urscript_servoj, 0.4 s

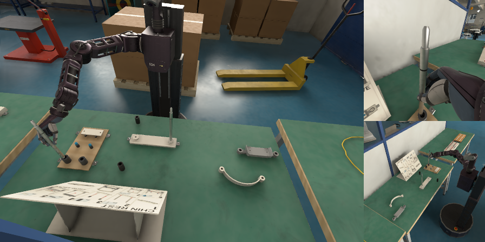R joints 100 34 -123 59 -119 39 -56, 739 -279 159, 55 33 -77, 51 -86 0, 8, tips 12 32 105, 19 53 105, 3 52 104, -8 34 55, -18 33 50. Torso joints 557. Base. Camera 1042 284 741, -68 -7 -73, -16 98 6
servoj([1.7502, 0.5943, -2.1421, 1.0376, -2.0840, 0.6790, -0.9730])
rq_move(230)
set_thumb([0.012, 0.032, 0.105])
set_index([0.019, 0.053, 0.105])
set_middle([0.003, 0.052, 0.104])
set_ring([-0.008, 0.034, 0.055])
set_little([-0.018, 0.033, 0.050])
set_torso([0.557])
set_base([0.000, 0.000, 0.0000])

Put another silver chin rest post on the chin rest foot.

servoj([1.7699, 0.5976, -2.1367, 1.0422, -2.0626, 0.6926, -0.9997])
rq_move(255)
set_thumb([0.012, 0.042, 0.102])
set_index([0.018, 0.049, 0.104])
set_middle([0.004, 0.048, 0.102])
set_base([0.000, 0.000, 0.0003])
